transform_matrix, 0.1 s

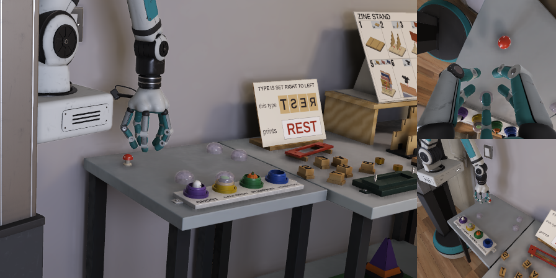R 452 63 932, 1 -1 -100, 81 -59 1, 47, tips 0 -32 147, 30 -9 146, 19 26 146, -18 25 146, -30 -10 146. Base. Camera -825 -1129 1427, 76 59 -26, 63 -77 8
matrix: 0.588 0.809 0.006 0.452 0.809 -0.588 -0.011 0.063 -0.006 0.011 -1.000 0.932; gripper: 0.047; thumb: 0.000 -0.032 0.147; index: 0.030 -0.009 0.146; middle: 0.019 0.026 0.146; ring: -0.018 0.025 0.146; little: -0.030 -0.010 0.146
base: 0.000 0.000 0.000

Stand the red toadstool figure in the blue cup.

matrix: 0.588 0.809 0.002 0.461 0.809 -0.588 -0.001 0.113 0.001 0.002 -1.000 0.932; thumb: 0.000 -0.031 0.147; middle: 0.018 0.026 0.146; little: -0.030 -0.009 0.146
